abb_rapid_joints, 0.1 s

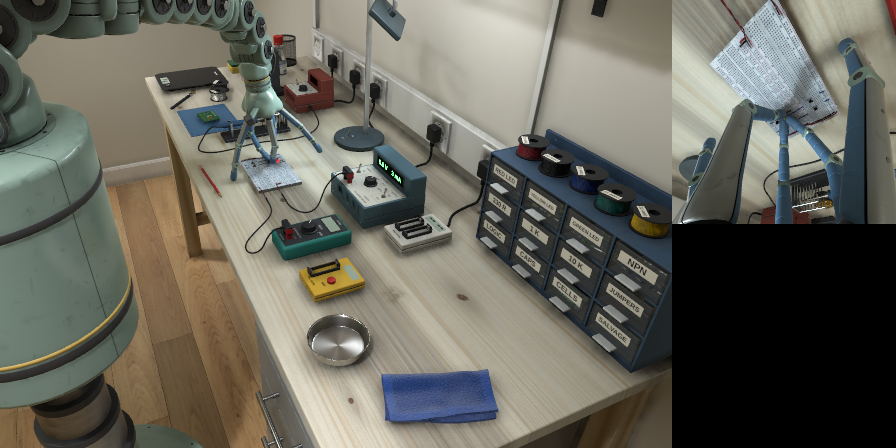R joints 23 33 -12 3 -7 20 -42, 681 -67 22, 13 -4 -99, 70 71 7, 2, tips 0 -6 191, 110 -36 185, 5 6 191, -4 6 191, -116 -38 183. Torso joints 236. Camera -424 -658 665, 77 29 -56, 35 -94 0
MoveAbsJ [23.2,33.4,-12.2,3.0,-7.2,20.4,-41.6], vmax, fine, tool0;
g_MoveTo 1.6;
Set_thumb [0.0,-6.0,191.3];
Set_index [110.4,-35.9,185.4];
Set_middle [4.6,6.4,191.5];
Set_ring [-4.1,5.7,191.4];
Set_little [-115.7,-37.6,182.9];
Set_torso [236.3];

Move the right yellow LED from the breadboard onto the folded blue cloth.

MoveAbsJ [23.4,33.1,-12.3,3.3,-6.8,20.3,-41.5], vmax, fine, tool0;
g_MoveTo 0.0;
Set_thumb [0.0,1.3,188.4];
Set_index [109.0,-35.4,185.9];
Set_middle [0.9,0.8,189.1];
Set_ring [-0.4,0.1,188.5];
Set_little [-112.0,-36.0,185.1];
